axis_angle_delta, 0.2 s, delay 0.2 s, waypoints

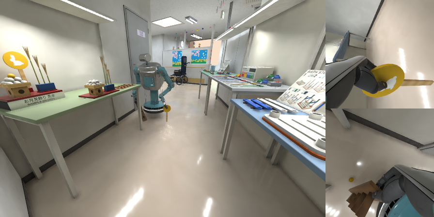R 321 -182 323, 30 71 -64, -32 -56 -77, 6, tips 14 32 125, 20 52 125, 4 53 125. L 339 381 337, -22 43 -88, -87 -49 -2, 4, tips 16 -35 124, 22 -53 126, 5 -55 125. Base. Camera 2031 992 1036, -86 -35 -37, -37 93 -1

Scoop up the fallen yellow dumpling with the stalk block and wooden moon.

right position: 0.0 0.0 0.1; rotation: -0.59 -0.79 0.17 0.1; gripper: 0.0; thumb: 0.3 3.5 -1.6; index: -0.1 -2.2 -1.1; middle: 0.1 -0.8 -0.4
left position: 0.0 0.0 0.0; rotation: -0.70 0.07 0.71 0.8; gripper: 0.0; thumb: 0.0 -1.5 -0.5; index: -0.1 0.9 -0.3; middle: -0.1 0.5 -0.2
base: 0.8 2.1 -6.7
